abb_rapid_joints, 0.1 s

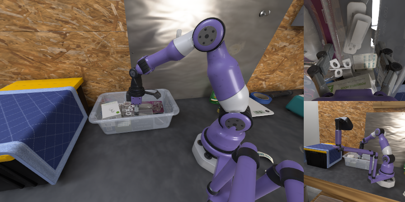R joints -7 26 100 -6 52 -30, 342 59 71, 3 7 -100, -66 75 4, 68. Camera 53 329 424, 49 -66 -57, -80 -60 0
MoveAbsJ [-6.6,25.9,99.9,-6.3,51.9,-29.6], vmax, fine, tool0;
g_MoveTo 67.8;

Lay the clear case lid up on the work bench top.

MoveAbsJ [-6.6,25.8,100.0,-6.4,51.9,-29.6], vmax, fine, tool0;
g_MoveTo 47.8;
